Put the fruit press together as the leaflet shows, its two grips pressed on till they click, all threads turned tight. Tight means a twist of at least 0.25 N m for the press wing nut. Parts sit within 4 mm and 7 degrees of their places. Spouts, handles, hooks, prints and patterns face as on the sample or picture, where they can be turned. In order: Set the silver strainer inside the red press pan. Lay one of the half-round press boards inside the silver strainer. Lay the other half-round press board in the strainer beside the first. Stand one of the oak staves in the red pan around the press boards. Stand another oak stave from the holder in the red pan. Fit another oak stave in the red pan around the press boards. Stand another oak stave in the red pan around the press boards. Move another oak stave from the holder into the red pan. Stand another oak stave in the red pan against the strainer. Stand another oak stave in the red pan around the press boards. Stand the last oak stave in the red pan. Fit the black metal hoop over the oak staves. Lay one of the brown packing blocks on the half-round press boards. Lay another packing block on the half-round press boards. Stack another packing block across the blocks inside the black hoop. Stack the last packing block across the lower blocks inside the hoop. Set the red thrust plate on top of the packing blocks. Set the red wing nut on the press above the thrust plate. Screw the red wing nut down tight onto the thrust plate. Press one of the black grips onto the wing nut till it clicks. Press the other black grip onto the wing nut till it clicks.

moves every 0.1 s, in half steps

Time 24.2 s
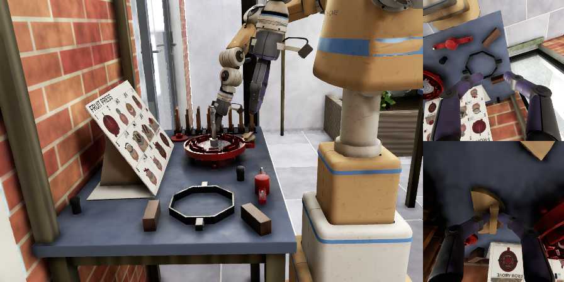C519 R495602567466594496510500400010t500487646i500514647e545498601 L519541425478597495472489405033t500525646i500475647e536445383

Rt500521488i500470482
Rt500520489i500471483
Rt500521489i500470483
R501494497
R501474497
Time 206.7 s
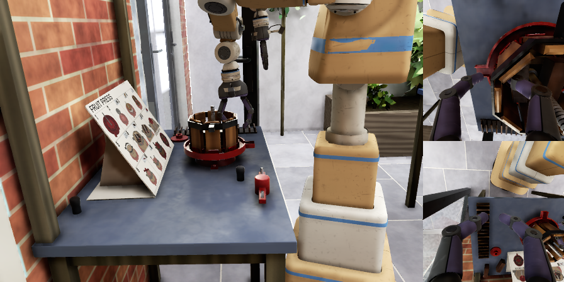C519 R550541591510599491494492401017t500483646i500517646e584453629 L515579519509600499401509505033t500525646i500476646e505481473

L497504497
L495498498
hold
L499498496
L499498496
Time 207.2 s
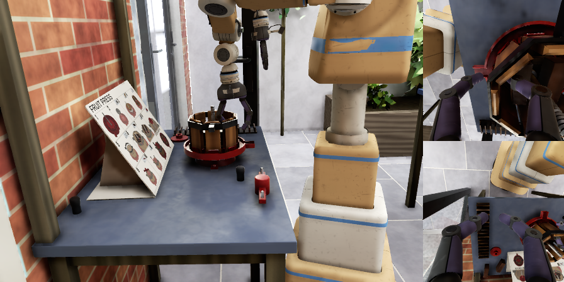C519 R550541591510599491494492401017t500483646i500517646e584453629 L514580519509600499401509505033t500525646i500476646e505482473

hold
hold
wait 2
L502496499
hold
hold
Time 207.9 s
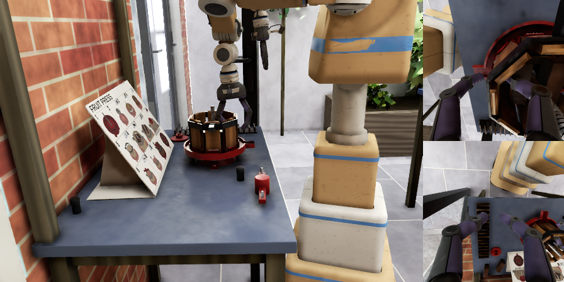C519 R550541591510599491494492401017t500483646i500517646e584453629 L514580519509600499401509505033t500525646i500476646e505482473

hold
L503494497t500498500i500503500
L505488496t500492498i500511497
L505470496t500497499i500504499
L503448497500498500500t500502501i500497501
L500426500500490500500
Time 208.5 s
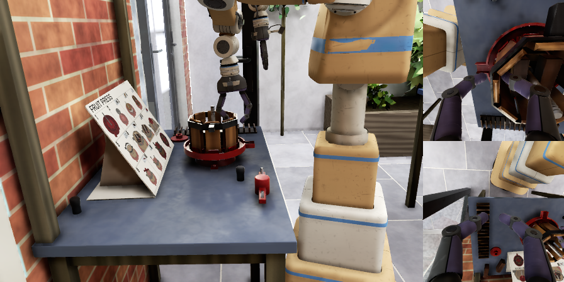C519 R550541591510599491494492401017t500483646i500517646e584453629 L514573519509600499400509504027t500523646i500479646e505478472

L497414499498476501500
L488420502495452504500
L481440505493432505500e507468502
L473460508495420504500e509472507
L471468509495418504500e510474509
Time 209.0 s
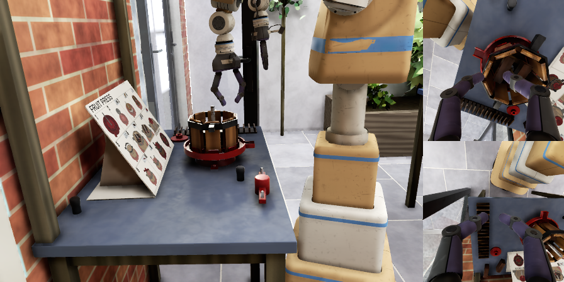C519 R550541591510599491494492401017t500483646i500517646e584453629 L509557521506600500411505454031t500524646i500477646e506468471

L471476509495418504500e511478513
L469482509496418506500e509490514
L466486511498418505500e507498514
L464490511498420505500e509500518
L462500512498426505500e508508521
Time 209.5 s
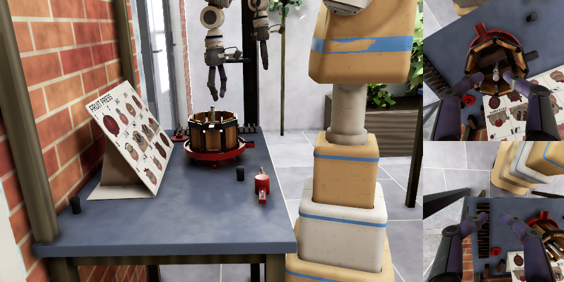C519 R550541591510599491494492401017t500483646i500517646e584453629 L500554524502600499463500407031t500524646i500477646e508465474

L465510509500436504500e506516521
L474516505500452504500e501524515
L487520500501468504500e499522509
L497530499501484502500
L501542497
